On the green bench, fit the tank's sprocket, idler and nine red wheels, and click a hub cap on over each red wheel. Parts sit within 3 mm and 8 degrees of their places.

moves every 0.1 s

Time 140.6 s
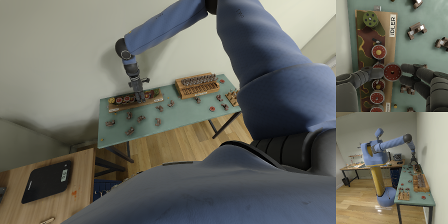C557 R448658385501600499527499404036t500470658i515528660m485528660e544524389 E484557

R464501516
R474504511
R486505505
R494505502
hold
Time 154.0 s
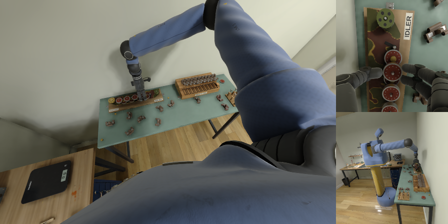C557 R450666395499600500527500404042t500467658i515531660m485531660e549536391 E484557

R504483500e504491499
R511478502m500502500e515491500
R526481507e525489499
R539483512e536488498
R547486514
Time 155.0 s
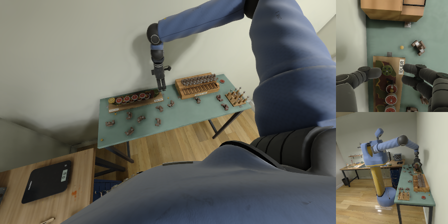C557 R487652407499600500527500404047t500465658i515534660m485534660e586525386 E484557

R552491516e544495487
R551492515e543497486
R551493515e541499485
R552492516e540499484
R552494516e537500484
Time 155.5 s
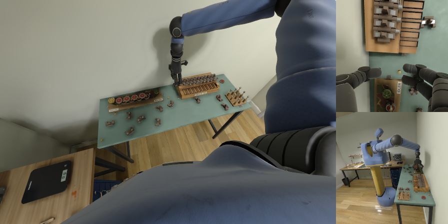C557 R516648416499600500527500404047t500465658i515534660m485534660e609523377 E484557

R550494516e534500484
R550495515e533501483
R551496515e531503483
R551496515e529502483
R552496516
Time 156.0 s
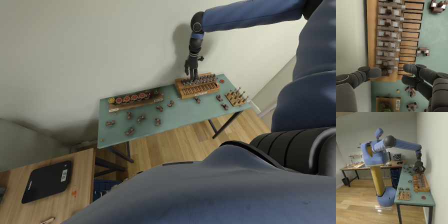C557 R541647424499600500527500404047t500465658i515534660m485534660e628523367 E484557

R552498515
R551499515
R552500515500500499500e520505486
R552501515e519504486
R551502516e516505488
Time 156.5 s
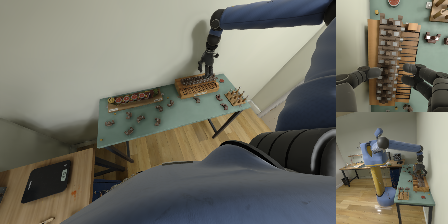C557 R572647434499600499527500404047t500465658i515534660m485534660e641525358 E484557

R551503515e515507489
R551505515e512507491
R551508515e511509492
R550511515e508511495
R549514514e505509497
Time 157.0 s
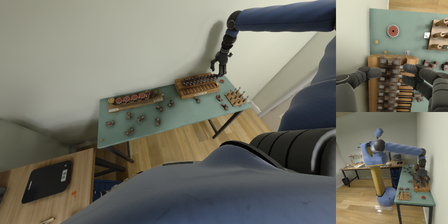C557 R597651442499600499527500404047t500465658i515534660m485534660e648528352 E484557

R548518514e503512499
R544522514e503524501
R538529511
R531534508
R518530505e497523505
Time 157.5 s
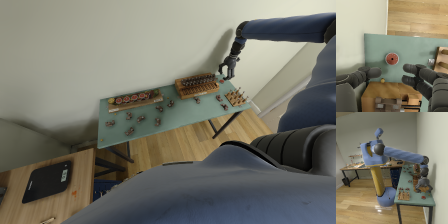C557 R621665449499600499527499404047t500465658i515534660m485534660e649538353 E484557

R508524501e497525504
R502516499
R500507499
R498501499
hold
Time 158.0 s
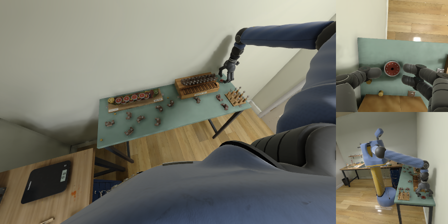C557 R625674451500600500527500404047t500465658i515534660m485534660e649543353 E484557

hold
hold
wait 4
R499502498
R499507498
R499510499
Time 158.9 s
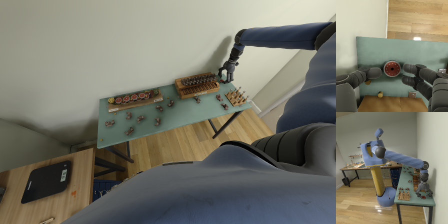C557 R624676451500600500527500404047t500465658i515534660m485534660e649544354 E484557

R499508499
R499506499
R499504499t500503500i500496500m500496500
R499502499t500504500i500495500m500495500
R499500499i500495500m500495500
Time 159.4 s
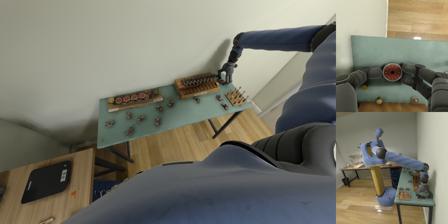C557 R624680451500600500527500404042t500467658i515531660m485531660e648546354 E484557

Rt500506500i500495500m500495500
Rt500501500i500501500m500495500
Ri500499500m500499500
Rt500503499i500497499m500498499
Rt500506498i500495499m500497499
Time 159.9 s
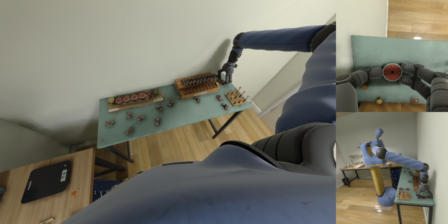C557 R624680451500600500527500404038t500468658i515529660m485528660e648546355 E484557

Rm500496499
R500498498t500506498i500495499m500495499
R500491498t500506498
R499481499i500494498
R496466498m500495498
R491456496
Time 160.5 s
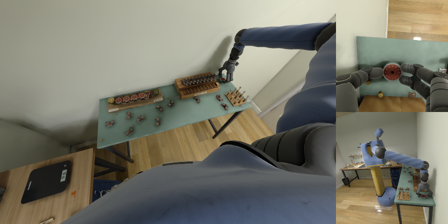C557 R624673450500600500527500404037t500469659i515528660m485528660e649543352 E484557

R480454493e501482498
R468456489
R458464486
R453472484
R450479483
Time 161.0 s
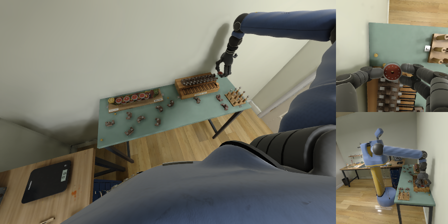C557 R607653445500600501527501404037t500469659i515528660m485528660e651535350 E484557

R447483483e489494510
R446486482e486492512
R446489482
R447492482
R445493483e480491516
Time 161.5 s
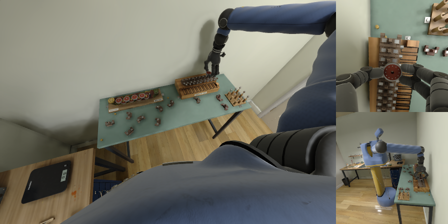C557 R581647437501600500527500404037t500469659i515528660m485528660e645532356 E484557

R446496482e477486517
R446496482e475489518
R446498481e475495518
R446499482e475500518
R447500482e474502518
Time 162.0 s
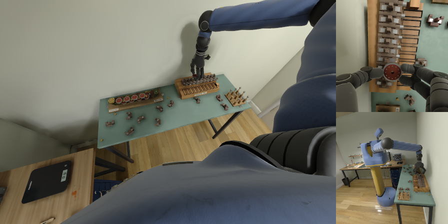C557 R550647427501600500527500404037t500469659i515528660m485528660e632527366 E484557

R447500482e470501519
R446501482e468500519
R445502481
R447503481
R447504482
